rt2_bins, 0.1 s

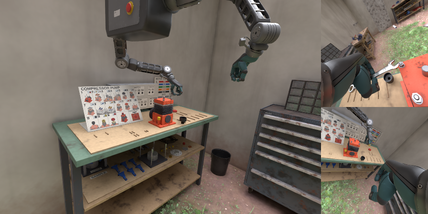R 295 -379 382, 0 1 -100, 65 76 0, 7, tips 17 31 106, 18 62 107, 7 44 74, -10 40 66. L 479 125 218, 1 -8 -100, -27 96 -8, 3, tips 18 -34 106, 18 -57 108, 7 -45 62, -10 -43 55. Base. Camera -479 -662 425, 69 69 -24, 72 -69 6

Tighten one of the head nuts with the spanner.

0 128 128 128 128 128 128 239 128 128 128 128 128 128 128 128 128 128 128 128 129 129 124 128 128 128 255 128 128 128 128 128 128 128 128 128 128 128 128 128 128 128
